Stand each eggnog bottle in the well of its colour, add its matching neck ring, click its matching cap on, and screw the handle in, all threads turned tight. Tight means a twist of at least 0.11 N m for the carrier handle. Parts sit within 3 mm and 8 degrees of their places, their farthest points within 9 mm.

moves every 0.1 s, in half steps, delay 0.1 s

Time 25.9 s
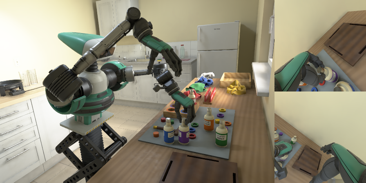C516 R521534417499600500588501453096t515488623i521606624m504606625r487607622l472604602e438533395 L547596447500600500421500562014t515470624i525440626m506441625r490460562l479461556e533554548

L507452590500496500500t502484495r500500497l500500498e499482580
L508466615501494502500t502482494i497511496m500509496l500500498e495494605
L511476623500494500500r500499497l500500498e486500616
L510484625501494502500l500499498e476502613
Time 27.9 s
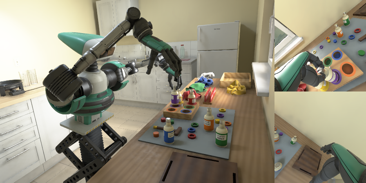C516 R521534417499600500588501453096t515488623i521606624m504606625r487607622l472604602e438533395 L556587546500600500412500548014t515470624i524441626m506442625r490457555l478458550e484560623

L498498501500498500500
L498498501
hold
hold
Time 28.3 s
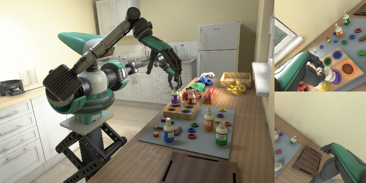C516 R521534418499600500588501453096t515488623i521606624m504606625r487607622l472604602e438533395 L556587546500600500412500547014t515470624i524441626m506442625r490457555l478458550e484560623

L499502498499500498500
L497506499497500497500
L497510499
L498510501
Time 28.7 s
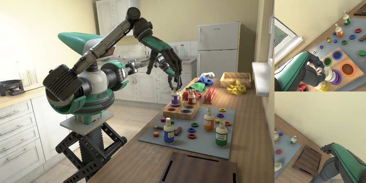C516 R521534418499600500588501453096t515488623i521606624m504606625r487607622l472604602e438533395 L556588546501600498412502547014t515470624i524441626m506442625r490457555l478458550e482560624

L500514500
L500520500
L500526500
L500530500
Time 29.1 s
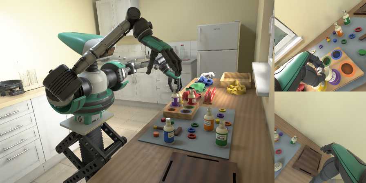C516 R521534417499600500588501453096t515488623i521606624m504606625r487607622l472604602e438533395 L556592546501600498412502547014t515470624i524441626m506442625r490457555l478458550e481560624

L500526500
L498518501
L498508501
Lm500507497
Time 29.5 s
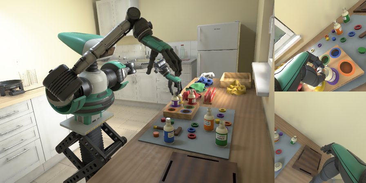C516 R521534417499600500588501453096t515488623i521606624m504606625r487607622l472604602e438533395 L556596546502600498412502547014t515470624i524441626m506442625r490457555l478458550e480560624

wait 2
Lt501490498i499505499m500504499
Lt500499500i500500501m499500500
Lt500501500i500499500m500499500
L500502500t500501500i500499500m500498500
Lt500502500i500498499m500498500
Lt500502500i500497500m500497500
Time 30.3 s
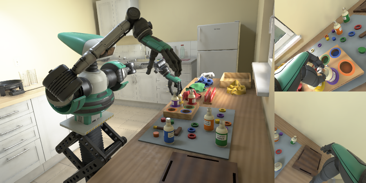C516 R521534417499600500588501453096t515488623i521606624m504606625r487607622l472604602e438533395 L556597546501600498412502547018t515472625i524439626m507440626r490457555l478458550e480560624

L500496500t500507499i500491499m500491499r500502504l500501503
L499490498t500505500i500493500m500492500
L502472493t500502500m500494500r500502507l501502506
L506454481t500498500r500500504l500501503
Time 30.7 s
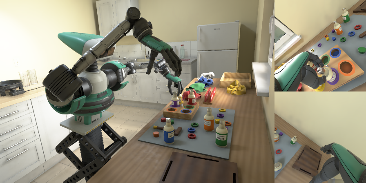C516 R521534418499600500588501453096t515488623i521606624m504606625r487607622l472604602e438533395 L556594546501600498412502547032t515478624i524431626m506432625r490459560l478459554e481560624

L521454449r500500503l501502503
L535466415501500502500r500500502l501501503
L543484393r500500502
L545496386r500500502
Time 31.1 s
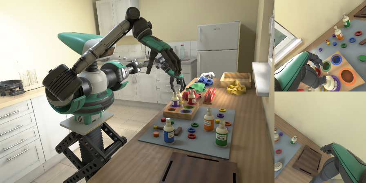C516 R521534418499600500588501453096t515488623i521606624m504606625r487607622l472604602e438533395 L560588534501600498412501547030t515476624i524431626m506431625r490459563l479461558e499557616

L545500386r500500502l500500501
L545502386l500500501e593486412
L545500388502500499500r500501501
L545500388
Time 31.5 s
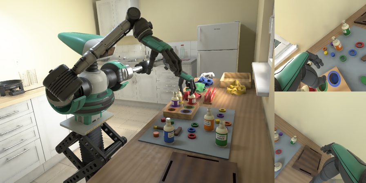C516 R521534418499600500588501453096t515488623i521606624m504606625r487607622l472604602e438533395 L570588511500600499412501547030t515475624i524431626m506431625r490459566l479461559e518555599

L545500386
L545500386
L545500388
L545504393
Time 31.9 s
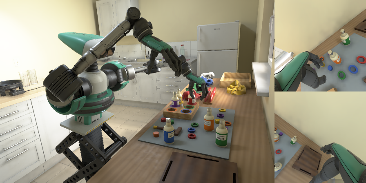C516 R521534417499600500588501453096t515488623i521606624m504606625r487607622l472604602e438533395 L580588486499600500412500547030t515475624i524431626m506431625r490460566l479461559e530554577

L535512415e522496413
L524520444499500498500e511498444
L513516477
L506508494
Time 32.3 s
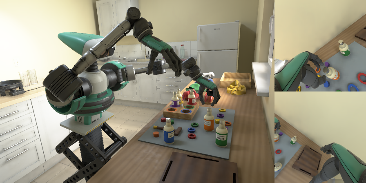C516 R521534417499600500588501453096t515488623i521606624m504606625r487607622l472604602e438533395 L585591473500600500412500548030t515475624i524431626m506431625r490460566l479461559e533553564

hold
L500500500500500500500
L498500501
L498508501
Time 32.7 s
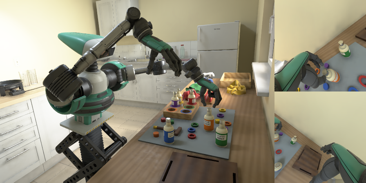C516 R521534417499600500588501453096t515488623i521606624m504606625r487607622l472604602e438533395 L585591473500600500412500547030t515475624i524431626m506431625r490460566l479461559e533553564

L501524502
L501538502
L501544502
L500534500
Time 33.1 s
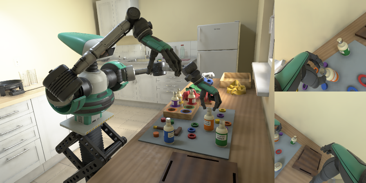C516 R521534417499600500588501453096t515488623i521606624m504606625r487607622l472604602e438533395 L585599473500600500412500547030t515475624i524431626m506431625r490460566l479461559e533556564

L500520500
hold
hold
hold
Lt500496500i499507499m500505500
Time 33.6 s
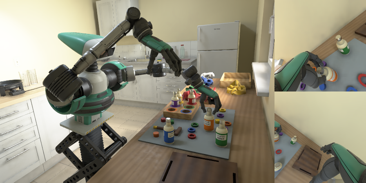C516 R521534417499600500588501453096t515488623i521606624m504606625r487607622l472604602e438533395 L585600473500600500412500547030t515475624i524431626m506431625r490460566l479461559e533557564

hold
Lt500496500i500506500m500505500
Lt500496500i500504500m500505500
Lt500501500i500504500m500505500
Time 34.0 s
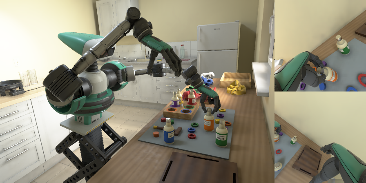C516 R521534417499600500588501453096t515488623i521606624m504606625r487607622l472604602e438533395 L585600473500600500412500547019t515472624i524438626m506437625r490460566l479461559e533557564

Li500505500m500505500
Li500501500m500506500
Li500499500m500506500
Lt501495499i499502499m500501499
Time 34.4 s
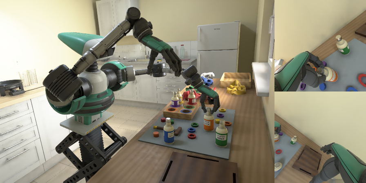C516 R521534417499600500588501453096t515488623i521606624m504606625r487607622l472604602e438533395 L585600473500600500412500547018t515474624i524440626m507442626r490460566l479461559e533557564

Lt501487497i499506498m499503497r500500498l500499498
Lt501485497i499507498m499504497r500500497l501500497
Lt500488497l501500497
L499486503i499507498r500500497l501500497
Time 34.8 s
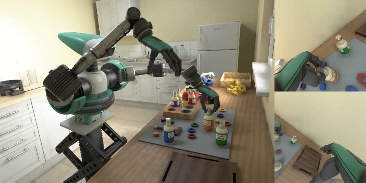C516 R521534417499600500588501453096t515488623i521606624m504606625r487607622l472604602e438533395 L585600473500600500412500547015t515471624i524441625m506441625r490460563l479461557e533557564

L496464506m500506498r500500497
L485440520t501488497i499508497m500506497l500500498
L470426544t501487496i498509497m500507497r500500497l500500498e490470541
L453434568t502485496i498509497l500500498e481476571
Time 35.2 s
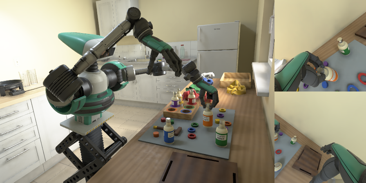C516 R521534417499600500588501453096t515488623i521606624m504606625r487607622l472604602e438533395 L583591477500600500412500547014t515471624i524441625m506442625r490460560l479461554e532554569

L442456586t502484495i498509497m500507497r500499497l500499498e472486589
L436480595
L435486597l500499499
L433486596i498510497r499499499l500499499
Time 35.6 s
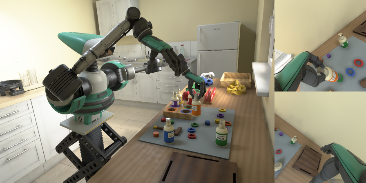C516 R521534418499600500588501453096t515488623i521606624m504606625r487607622l472604602e438533395 L569584497501600499412501547014t515471624i524441625m506442625r490459557l479460552e525553587

L433486596
L435486597
L435486597r500499499l500499499
L435488597
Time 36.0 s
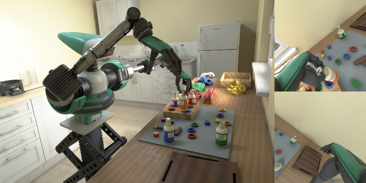C516 R521534418499600500588501453096t515488623i521606624m504606625r487607622l472604602e438533395 L556582516501600500412501547014t515471624i524441626m506442625r490458557l478458551e512555605

L434494595
L447510576
L467530547
L486534521
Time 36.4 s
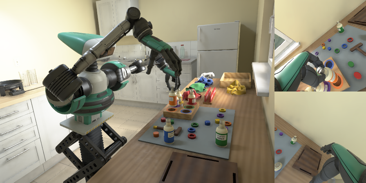C516 R521534418499600500588501453096t515488623i521606624m504606625r487607622l472604602e438533395 L548584529501600500412501547014t515471624i524441626m506442625r490458556l478458551e496557618

L496520506
L500504500
hold
hold
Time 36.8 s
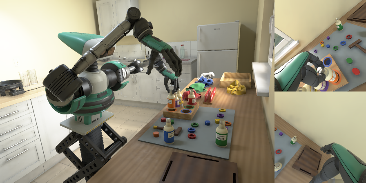C516 R521534417499600500588501453096t515488623i521606624m504606625r487607622l472604602e438533395 L547587530500600500412500547014t515471624i524441626m506442625r490458556l478458551e494558619

L497506503497500499500
L497514503496500495500e481508513
L497520503e482510510
L498522501e490506508
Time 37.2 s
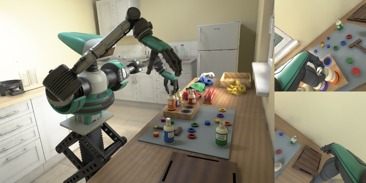C516 R521534418499600500588501453096t515488623i521606624m504606625r487607622l472604602e438533395 L547590530502600498412503547014t515471624i524441626m506442625r490458556l478458551e492559620

L500526500e494504506
L500530500
L498526501
L498520501
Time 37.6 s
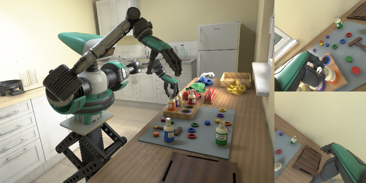C516 R521534418499600500588501453096t515488623i521606624m504606625r487607622l472604602e438533395 L547596530502600498412503547014t515471624i524441626m506442625r490458556l478458551e490559621

Li498511496r500499499
hold
hold
Lt501488497i498508497m500505498
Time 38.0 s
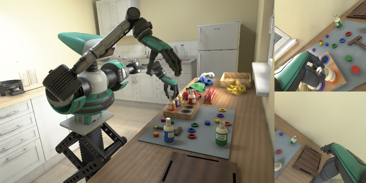C516 R521534417499600500588501453096t515488623i521606624m504606625r487607622l472604602e438533395 L547596530502600498412503547014t515471624i524441626m506442625r490457555l478458551e490559621

Lt501496499i499503499m500502499
Lt500501500i500499500m500499500
Lt500501500i500499500m500499500
Lt500502500i500498500m500498500
Lt500502500i500498500m500498500
L500498500t500506500i500493500m500492500r500501502l500501501
L499492498i499491500m500490500r500501504l501503503
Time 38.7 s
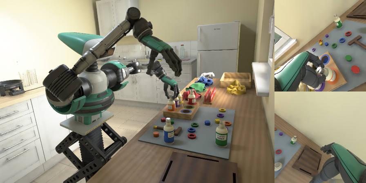C516 R521534417499600500588501453096t515488623i521606624m504606625r487607622l472604602e438533395 L547597530502600498412502547022t514475624i524437626m506438625r490457556l478458551e490559621

L496476489t501502501i499493500m500493500r500503505l500501504
L493462471t501499501r500501506l501502504
L487468435500504500500t500498500r500501503l501501505
L480482401500508500500r500500502
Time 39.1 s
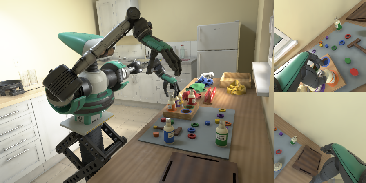C516 R521534418499600500588501453096t515488623i521606624m504606625r487607622l472604602e438533395 L545591524502600498412503548031t515477625i523430626m507431625r490460562l479461556e497558617

L476494382501508502500r500500502l500499503
L473494378501508502500l500500502e603480409
L473494380500508500500r500500502e593480398
L473494380500508500500r500500502e581478389
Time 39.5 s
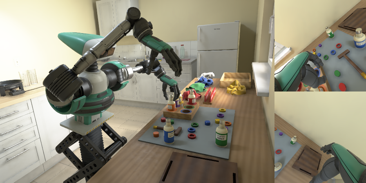C516 R521534417499600500588501453096t515488623i521606624m504606625r487607622l472604602e438533395 L540590500501600499415502553030t515476624i524430626m507431625r490460564l479461559e518554599

L473496380501508502500e571480382
L473494380500508500500
L474496382500508500500
L471494381500506500500
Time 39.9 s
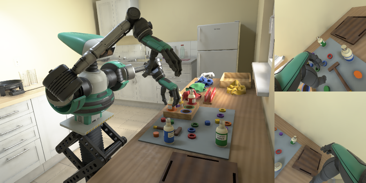C516 R521534417499600500588501453096t515488623i521606624m504606625r487607622l472604602e438533395 L535589477500600500418501558030t515476624i524430626m507431625r490460566l479461559e530551575

L473494380500506500500e522486375
L473496387500508500500e511486385
L479508412e503494413
L487518441500504500500
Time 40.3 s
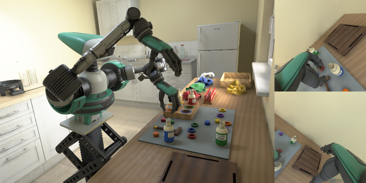C516 R521534417499600500588501453096t515488623i521606624m504606625r487607622l472604602e438533395 L530589454500600501421499561030t515476624i524430626m507431625r490460566l479461559e533549552

L495516472
hold
hold
hold
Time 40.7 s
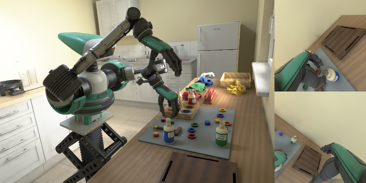C516 R521534418499600500588501453096t515488623i521606624m504606625r487607622l472604602e438533395 L529591451500600501421499562030t515476624i524430626m507431625r490460566l479461559e533549549

hold
L500516500
L500532500
L500544500
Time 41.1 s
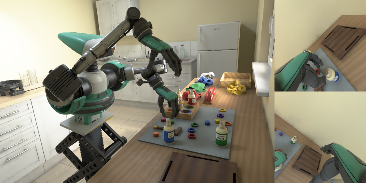C516 R521534417499600500588501453096t515488623i521606624m504606625r487607622l472604602e438533395 L529595451500600500421500562030t515476624i524430626m507431625r490460566l479461559e533551549

L502540499
L500526500
hold
hold
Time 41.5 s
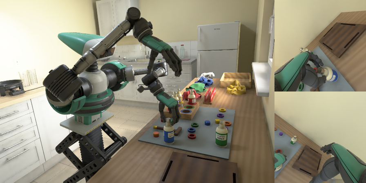C516 R521534417499600500588501453096t515488623i521606624m504606625r487607622l472604602e438533395 L530600451500600500421500562030t515476624i524430626m507431625r490460566l479461559e533554549

hold
Lt500495500i500507500m500505500
hold
Li500507499m500505500
Lt500496500i500507499m500505500
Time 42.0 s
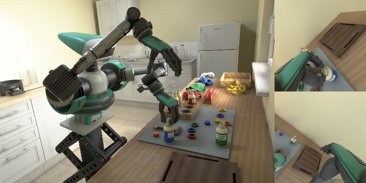C516 R521534417499600500588501453096t515488623i521606624m504606625r487607622l472604602e438533395 L529600451500600500421500562021t515472624i524437626m506436625r490460566l479461559e533554549

Lt500501500i500506500m500505500
Li500501500m500506500
L500500500i500499500m500506500
Lm500506500
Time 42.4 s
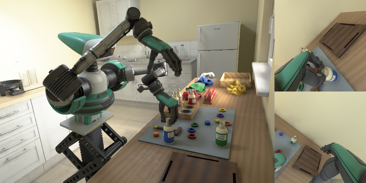C516 R521534417499600500588501453096t515488623i521606624m504606625r487607622l472604602e438533395 L530600451500600500421500562018t515474625i524439626m507442626r490460566l479461559e533554549

Lt501492499i499505499m500502499
Lt501487497i499508498m499503497r500500497l501500498
L501486502
L502462506t501488497i499507498m499505497r500500497l501500497
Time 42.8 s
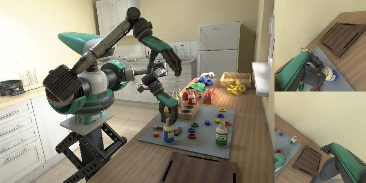C516 R521534417499600500588501453096t515488623i521606624m504606625r487607622l472604602e438533395 L529599451500600500421499562015t515471624i524440626m506442625r490460564l479461558e533553549

L514438525t501487497i499508498r500500497l501500497e499474528
L529430556498496501500t501486496i498509497m500506497r500500497e497470560
L545442584498494501500t501484495i498510496r500500497l500500498e494480584
L554464600500492500500t502484495m500507497r500500497l500500498e490496598
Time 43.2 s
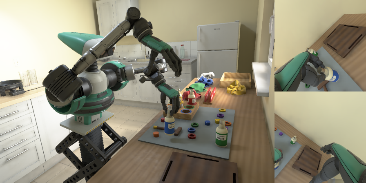C516 R521534417499600500588501453096t515488623i521606624m504606625r487607622l472604602e438532395 L535587460500600499420500560014t514470624i524441626m506443625r490460560l480461555e533549559

L558486607502492499500i498510496l500500498e484506604
L561490608500492500500r500499497l500499498
L561492608500492500500
L558492607500492500500
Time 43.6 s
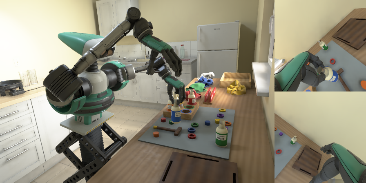C516 R521534417499600500588501453096t515488623i521606624m504606625r487607622l472604602e438533395 L547585482500600499417500555013t514470624i524441626m506443625r491459557l479460552e528551581

L558492607502492499500m500506497r499499499l500499499
L559492609502492499500
L559492609500492500500
L559492609500492500500i498511496m500506498r500498499l500499499
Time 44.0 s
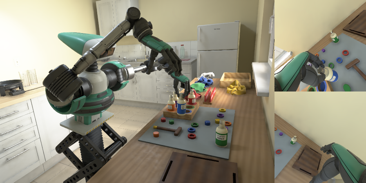C516 R521534417499600500588501453096t515488623i521606624m504606625r487607622l472604602e438533395 L560584506500600499414500550013t514470624i524441625m506443625r490458556l478459551e519554598

L552498594500494500500
L540512569502494499500
L521516539
L509510516
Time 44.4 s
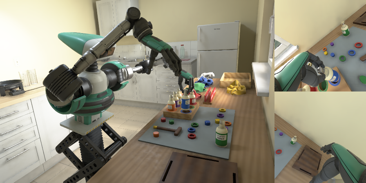C516 R521534418499600500588501453096t515488623i521606624m504606625r487607622l472604602e438533395 L567586519500600500412500547013t514470624i525441625m506443625r490457556l478459551e512556606

L501500502500500500500
hold
hold
hold
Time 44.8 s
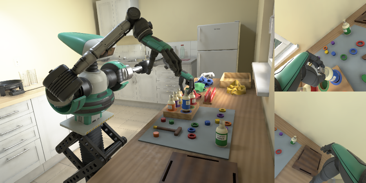C516 R521534417499600500588501453096t515488623i521606624m504606625r487607622l472604602e438533395 L567586519500600500412500547013t514470624i525441625m506443625r490457556l478459551e511556606

hold
hold
hold
hold
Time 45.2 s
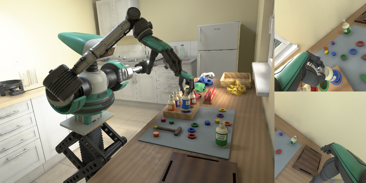C516 R521534417499600500588501453096t515488623i521606624m504606625r487607622l472604602e438533395 L567586519500600500412500547013t514470624i525441625m506443625r490457556l478459551e511556606

L496502501501500496500
L494506502502500493500
L494510502502500493500t504484495i497511496
L496510501501500497500
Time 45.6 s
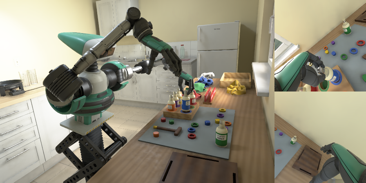C516 R521534418499600500588501453096t515488623i521606624m504606625r487607622l472604602e438533395 L567588519504600501412503547013t514470624i525441625m506443625r490457556l478459551e510557607

L498516501
L500522500
L500528500
L500528500
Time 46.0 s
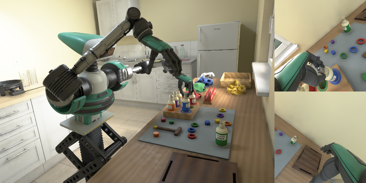C516 R521534417499600500588501453096t515488623i521606624m504606625r487607622l472604602e438533395 L567592519503600501412502547013t515470624i525441626m506443625r490457556l478459551e510558608

L498524501
L498518501
hold
L500502500t502484495i497512496m500504498
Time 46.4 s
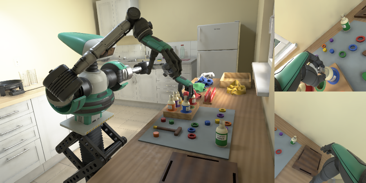C516 R521534417499600500588501453096t515488623i521606624m504606625r487607622l472604602e438533395 L567596519504600501412503548013t515470624i525441626m506443625r490457556l478459551e510558608

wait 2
Lt501488497i498509497m500503499
Lt501496499i499503499m500501500
Lt500501500i500499500m500499500
Lt500501500i500499500m500499500
Lt500502500i500498500m500498500
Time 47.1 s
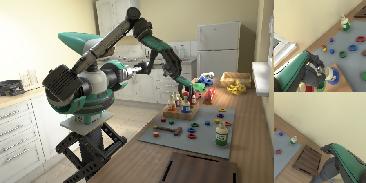C516 R521534417499600500588501453096t515488623i521606624m504606625r487607622l472604602e438533395 L567596519504600501412503547018t515473624i525439626m506441625r490457556l478459551e510558608

Lt500502500i500498500m500497500
L498498501t500505500i500493500m500492500r500501501l500501501
L500492500t500505500i500492500m500490500r500501502l501503503
L501472496t500502500m500493500r500502506l500501504
L503456484t500499500i499497499r500501504l500501503e516484486
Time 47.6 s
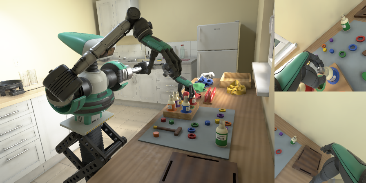C516 R521534418499600500588501453096t515488623i521606624m504606625r487607622l472604602e438533395 L567594519503600501412502547031t515477624i525431626m506432625r490458558l478461553e510558608

L510454453500502500500m500499500r500503504l500499504
L518464420500506500500i499500500r500501505l501500504
L524480395501508502500l501500504
L526492388501506502500r500499503
